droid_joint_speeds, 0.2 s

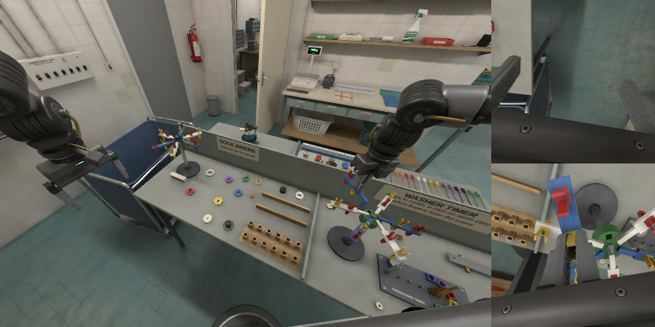R joints 124 58 -127 114 -77 13 -39, 451 -428 1193, 0 0 -100, 0 -100 0, 8. L joints 134 47 -126 119 -75 24 -151, 450 354 1269, 0 0 -100, -81 59 0, 110. Torso joints 925. Base. Camera 133 -7 1626, 72 -7 -69, -10 -99 0

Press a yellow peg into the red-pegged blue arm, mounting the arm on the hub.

[-0.06, 0.24, -0.10, -0.30, -0.04, -0.10, -0.52, 1.00, 0.00, 0.00, 0.00, -0.01, 0.00, 0.00, -0.01, 0.00, 0.000, 0.000, 0.000, 0.00]
